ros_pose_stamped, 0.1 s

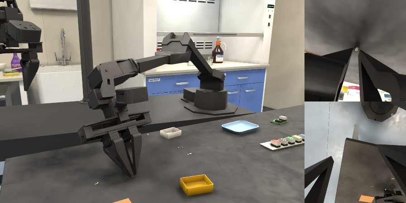R 307 -200 154, 3 0 -100, -59 81 -2, 66. L 502 29 15, 53 20 -82, -36 93 0, 10. Camera 928 -68 259, -92 30 -24, 31 95 0
right_pose: {position: {x: 0.3070, y: -0.2005, z: 0.1543}, orientation: {x: -0.311, y: 0.950, z: -0.005, w: 0.012}}
right_gripper: {position: 0.0660}
left_pose: {position: {x: 0.5018, y: 0.0290, z: 0.0153}, orientation: {x: -0.174, y: 0.939, z: 0.052, w: 0.291}}
left_gripper: {position: 0.0096}

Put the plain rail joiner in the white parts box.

right_pose: {position: {x: 0.3071, y: -0.2006, z: 0.1542}, orientation: {x: -0.311, y: 0.950, z: -0.005, w: 0.012}}
left_gripper: {position: 0.0039}
